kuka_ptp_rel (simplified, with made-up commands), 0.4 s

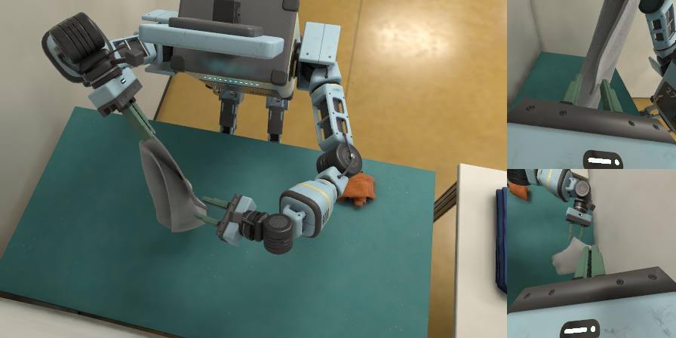R joints 154 13 -55 52 97 -98 -53, 548 -58 1411, 43 56 -71, 82 10 57, 3. L joints 113 22 -56 60 136 -80 -62, 602 33 1151, -21 -94 -26, -98 22 -1, 35. Torso joints 376. Base. Camera 899 264 2106, -40 -12 -91, -20 98 -4

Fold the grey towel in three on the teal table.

R: GRIP(0.0)
L: GRIP(16.8)
